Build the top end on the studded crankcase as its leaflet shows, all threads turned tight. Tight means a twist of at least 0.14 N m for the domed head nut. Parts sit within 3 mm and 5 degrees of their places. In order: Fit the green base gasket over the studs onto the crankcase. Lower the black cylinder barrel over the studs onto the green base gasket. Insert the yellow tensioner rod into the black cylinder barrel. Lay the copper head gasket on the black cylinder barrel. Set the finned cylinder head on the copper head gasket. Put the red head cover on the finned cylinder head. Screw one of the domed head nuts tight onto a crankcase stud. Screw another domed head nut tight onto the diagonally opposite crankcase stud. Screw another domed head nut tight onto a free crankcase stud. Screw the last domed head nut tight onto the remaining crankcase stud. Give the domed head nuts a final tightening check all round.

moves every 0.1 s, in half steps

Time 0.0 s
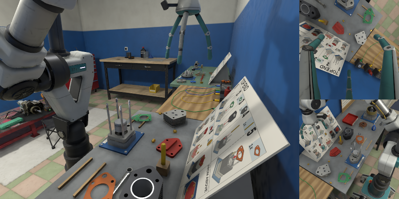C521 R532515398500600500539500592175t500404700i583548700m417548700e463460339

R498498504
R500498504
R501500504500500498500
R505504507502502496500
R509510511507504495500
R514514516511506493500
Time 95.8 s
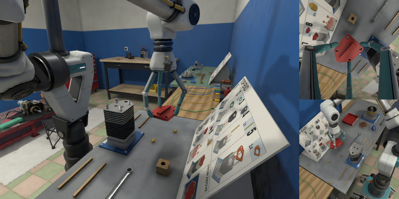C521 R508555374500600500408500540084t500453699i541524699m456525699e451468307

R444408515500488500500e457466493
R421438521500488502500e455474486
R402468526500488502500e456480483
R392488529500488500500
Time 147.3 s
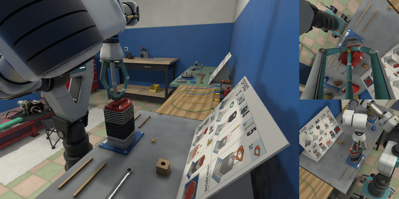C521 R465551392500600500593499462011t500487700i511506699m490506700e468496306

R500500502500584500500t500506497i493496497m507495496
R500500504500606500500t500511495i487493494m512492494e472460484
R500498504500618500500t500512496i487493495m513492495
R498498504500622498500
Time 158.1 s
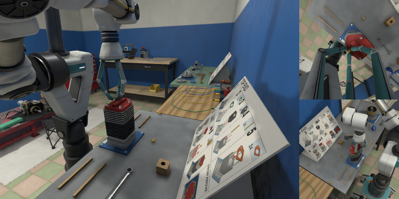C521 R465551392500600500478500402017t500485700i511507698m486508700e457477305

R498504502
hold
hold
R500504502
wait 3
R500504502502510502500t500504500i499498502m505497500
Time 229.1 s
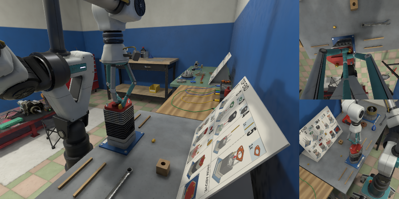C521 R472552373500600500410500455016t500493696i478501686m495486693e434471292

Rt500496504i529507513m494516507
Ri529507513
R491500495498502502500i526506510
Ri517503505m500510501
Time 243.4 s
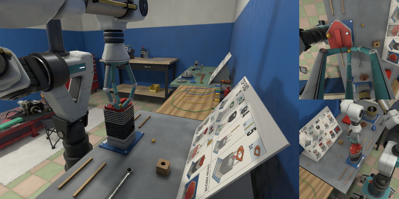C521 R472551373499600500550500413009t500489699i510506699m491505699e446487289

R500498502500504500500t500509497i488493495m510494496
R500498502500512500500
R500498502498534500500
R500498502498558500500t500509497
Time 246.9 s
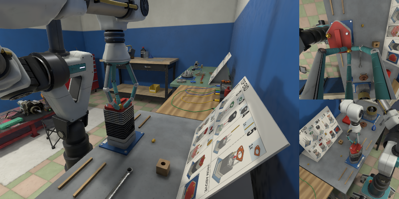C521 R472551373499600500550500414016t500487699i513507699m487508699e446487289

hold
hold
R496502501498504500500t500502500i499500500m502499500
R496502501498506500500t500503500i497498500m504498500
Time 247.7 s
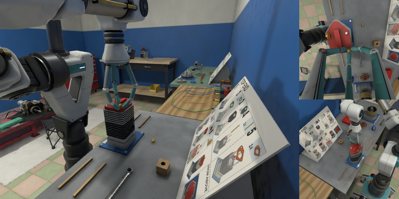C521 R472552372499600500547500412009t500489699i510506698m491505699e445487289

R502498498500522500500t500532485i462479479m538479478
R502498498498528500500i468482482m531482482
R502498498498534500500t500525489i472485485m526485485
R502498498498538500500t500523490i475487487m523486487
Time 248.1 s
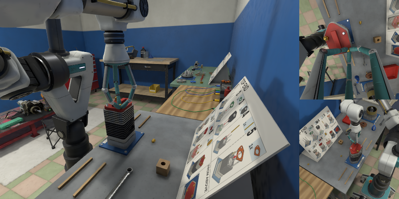C521 R472552372499600500536500407002t500491698i507503697m495503697e445486289

R502498498500540498500t500522491i476488488m521487489
R502498498500538498500t500521492i476489489m520486490e481486494
R502498498500526498500t500523491i473490488m520485489
Rm519484489
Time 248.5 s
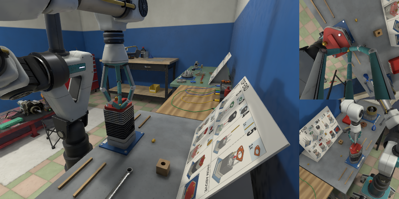C521 R472552372499600500514500401003t500490698i509501697m496504697e443484289

Rt500522491i473492488m518484489
Ri473493488m517483490
hold
hold
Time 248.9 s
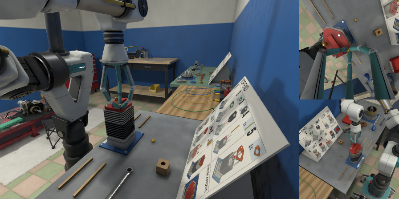C521 R472552372499600500511500401004t500489699i509501697m496504697e443484289

Ri472493488m517481489
R502498498498502500500
R502498498498508500500
R502498498498514500500i470494487m517480489
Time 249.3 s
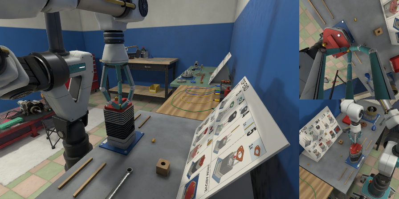C521 R472552372499600500509500400007t500487699i510501698m495505697e443484289

R502500498498520500500
R502500498500524498500
R500498500500518498500t501524491i475494489m518482489
R498498500i482488491m521485489
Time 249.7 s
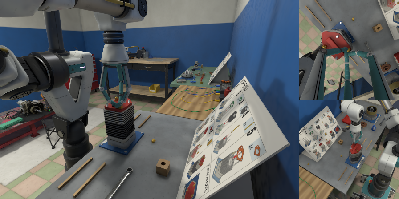C521 R472552372500600500497500400010t500491698i487501690m495488694e442483289

R502498498498504500500t500521492i496488496m526499490
Rt500513495i507495502m514508497
Rt500509497i512498504m509511499
Rt500505499i517500507m504513502
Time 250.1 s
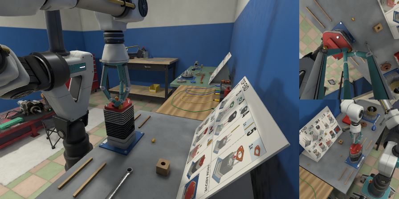C521 R472552373499600500496500400011t500492698i487501690m494488694e442483289

R502498496t500503500i518501507m502514503
R502496500t500503499i517501506m501514502
R501494504t500504499i517501506m500513503
R503490506t500503499m500510502
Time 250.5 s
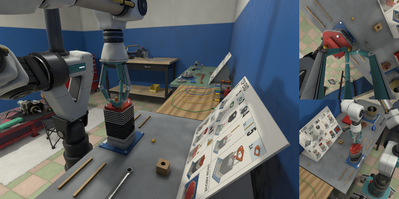C521 R471551372499600500496499400007t500488700i495506694m492496697e442482289

R503484506t500504499i512499504m501506501
R503480506i508496502m504503499
R501478504t500505498i494493497m506499498
R500480502t500505498i498496499
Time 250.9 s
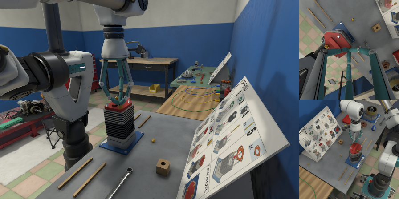C521 R472548373499600499496499400000t500492698i504503697m494502698e442481290

Rt500498501i504501503m497503502
Ri505502503
hold
hold
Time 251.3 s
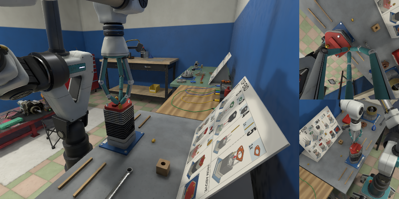C521 R472547373499600499496499400007t500490700i508505700m491505699e442480291

R500498504500474500500t500497500i503501500m498501500
R500498504500444500500t500496500i504502500m496502500
R500500504500410500500e513530492
R498500502500390500500
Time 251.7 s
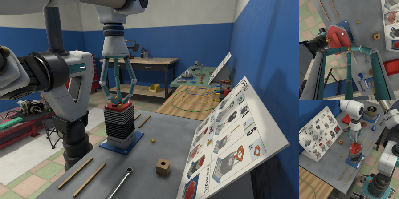C521 R472547373499600499526500403014t500486700i512507700m488507700e444483290

R498502504500378500500
R498504504500374502500e523546493
R500504504500372502500
R500502504500372502500
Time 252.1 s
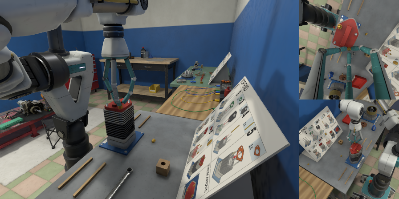C521 R472548373499600499586500450016t500486700i513507700m487507700e449491290

R498502502502372502500e519546494
R500502502502376500500e501524494
R500502502500386500500e499510494
R498502504500404500500
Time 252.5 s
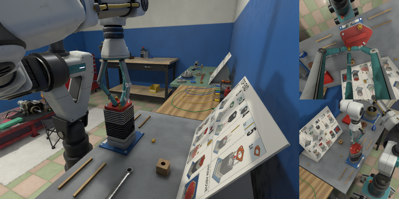C521 R472548372499600500597501525016t500486700i513507700m487507700e451496290

R500508504500438500500
R500514504
R498514502
R498510504
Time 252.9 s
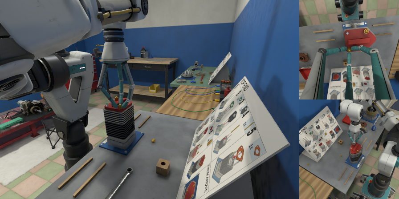C521 R472550373499600500586501550016t500486700i513507700m487507700e453499290

R500506504
hold
hold
R498498502
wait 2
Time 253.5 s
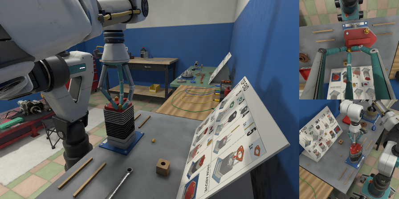C521 R472551373500600500587501550016t500486700i513507700m487507700e453499289

hold
Rt500503500i497499500m503498500
Rt500503499i496498499m503498499
R500500504t500509497i488494496m511494496
Rt500515494i480488491m519489491
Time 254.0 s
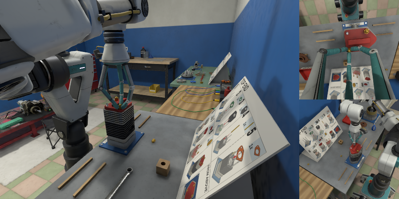C521 R472552373499600500587501550009t500489699i510506699m491505699e453499290

Rt500513495i482490492m517490493
Rm516491493
R500498504
R501498504500504500500
R503498506500512500500
R505498507500522500500e490488497
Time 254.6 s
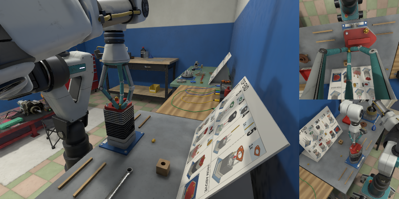C521 R472552373499600500588501548008t500490698i509505699m491505698e453499290

R505498507498532500500t500515494i481490491m518490492
R505498505498540500500t500516494i480490491m518490492
R503498504500544500500t500519492i477490489m520488490
R504498502500544498500
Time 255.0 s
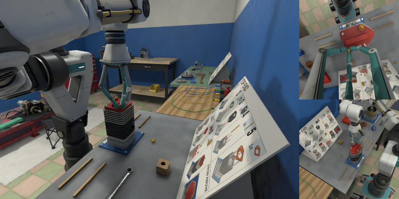C521 R473552373499600499596501527007t500489698i510502698m494505698e452496290

R503498504500542498500t500519493i475492490m519486491
R503498504500530498500i473493489m517485491
hold
Ri476491489m519486490
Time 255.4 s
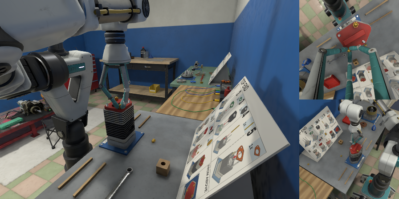C521 R473552373499600499600501508006t500489698i510500698m496505697e451495290

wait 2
R501498506t500510497i486496496m509492496
R497496506t500501500i499500500m500499500
R495494505t500500499i500501500m499500500
R496490503t500499499i500501499m499500499
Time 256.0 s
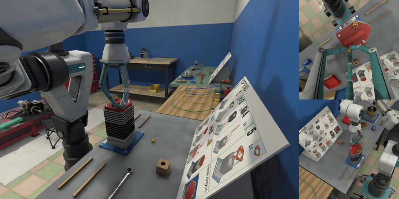C521 R473552372499600500600501507010t500487699i513500699m495507698e451495290

R496478503m500499499
R498468504
R498464504
R498466502t500500501i501503501m497500501
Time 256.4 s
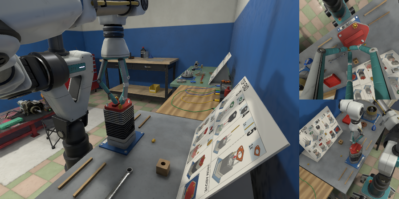C521 R472547373500600500600501507010t500487698i512501698m494507697e450493290

R498476502t500499501i501505501m495501501
Rt500499501i501505501m494501502
Ri500504501
Rt500499501
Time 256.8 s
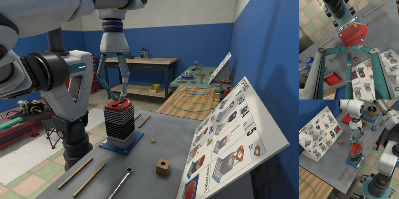C521 R472544373500600500600500507015t500486699i513506699m489508699e450492290

hold
R500498504500502500500t500497500i503502500m497501500
R503494504500512500500t500495500i505503500m494502500e490492497
R509490505500528500500t500495500m495502500
R519492508498554500500
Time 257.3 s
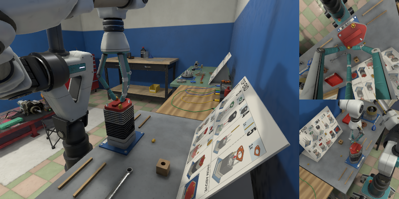C521 R473544373499600500600501503024t500481700i516509700m484509699e449490290

R525494511498574500500
R529498512498588500500e495474509
R531498512500592498500e491472509
R531498512500594498500e491472509
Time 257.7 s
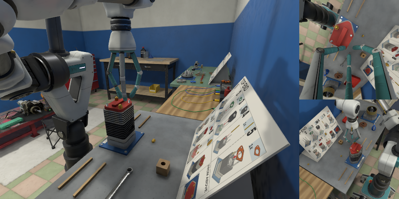C521 R478543374499600499587500451028t500480700i518510700m482510699e449485293

R531498514500594498500e495474511
R531498514498594500500e496470514
R531500512498594500500
R531498512498592498500
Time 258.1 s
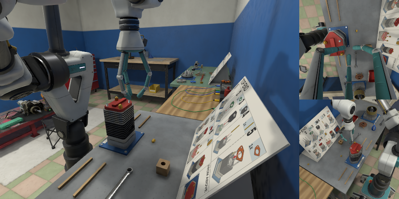C521 R484543376499600499544500410028t500480700i518510700m482510699e449479296

R531500512500592498500
R531500512500594498500e494474515
R529500512500594498500e494472517
R525502511498594498500e494472517
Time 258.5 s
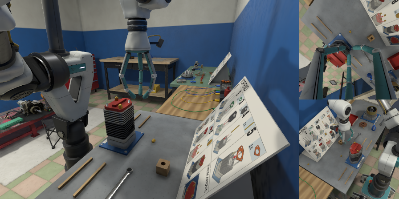C521 R489544378499600500494500400028t500480700i518510700m482510699e449474300

R523504511498592498500e496476516
R521508511500592500500e496476518
R521510509500594500500
R519514508498594498500
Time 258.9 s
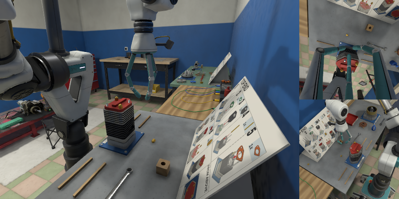C521 R494545379499600500439499420028t500480700i518510700m482510699e449469304

R517518508498594498500
R517522508498594498500e496480516
R515524506500594498500e496480518
R511526505500594500500e496480518
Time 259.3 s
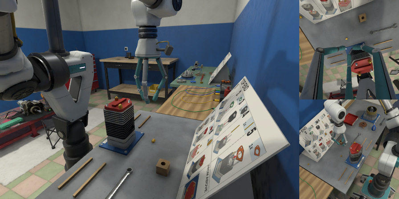C521 R498549380499600499403499476028t500480700i518510700m482510699e448465308

R507528507500592500500e496480518
R507532505498592500500
R505532505498594498500
R505534505498594498500
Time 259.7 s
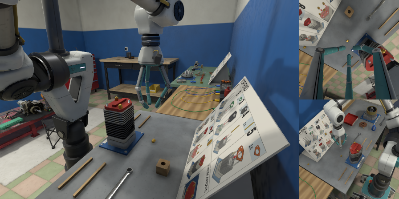C521 R499555381499600499406499534028t500480700i518510700m482510699e448461312

R503540504500590498500
R503562504500568500500e514496520
R503586504500546500500
R502608502
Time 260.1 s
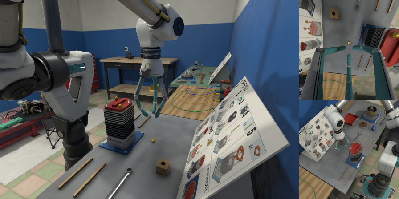C521 R500566381499600499431500572028t500480700i518510700m482510699e450460316

R500614502
R500598502
R498574502
R498540502
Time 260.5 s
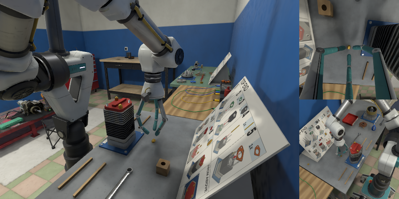C521 R500583381499600499433500574028t500480700i518510700m482510699e458466318

hold
hold
R498498504
hold
hold
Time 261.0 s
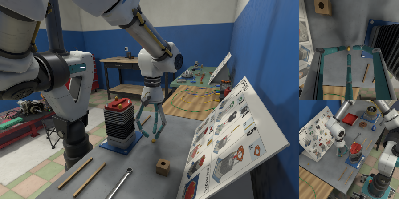C521 R500587381499600499433500574028t500480700i518510700m482510699e459467318

R500498502
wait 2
R500512502
R500526502
R498536502e519528494
R498534502e520536488
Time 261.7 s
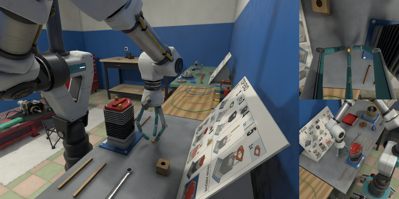C521 R500591381499600499433500574028t500480700i518510700m482510699e461469318

R498522502e514532486
hold
R500500504
hold
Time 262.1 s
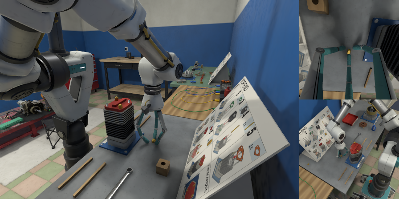C521 R500594381499600499433500574028t500480700i518510700m482510699e463473317

hold
Rt500503500i497499500m502499500
Rt500506500i495497500m504498500
Rm504498500
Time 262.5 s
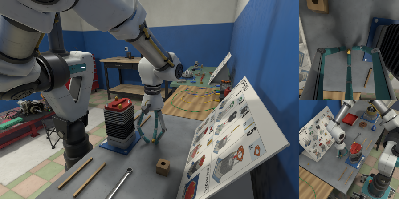C521 R500594381499600499433500574020t500484700i514508700m485509699e463473317

Rt500505500i496497500m504498500
Rt500502499i498499499m501499499
Rt500504499i496498499m504498499
Rt500501500i499499500m502499500
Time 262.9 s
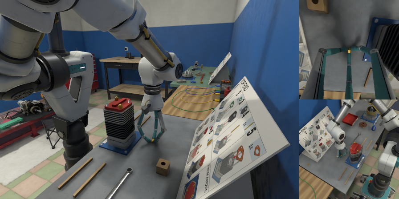C521 R500594381499600499433500574012t500488699i511506699m488507699e463473317

Rt500502500i497498500m502499500
Ri498499499
Rt500503499i496498499m502499499
Rm503498499
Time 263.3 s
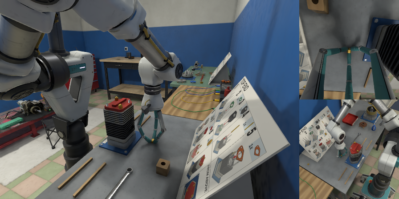C521 R500594381499600499433500574011t500489699i510506699m489506699e463473317

hold
R502498500
R513498496
R525500491
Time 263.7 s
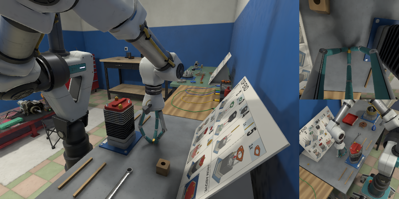C521 R502594380499600499433500574010t500489699i510506699m489506699e463473317

R534502488
R538502487
R538502487
R534502488
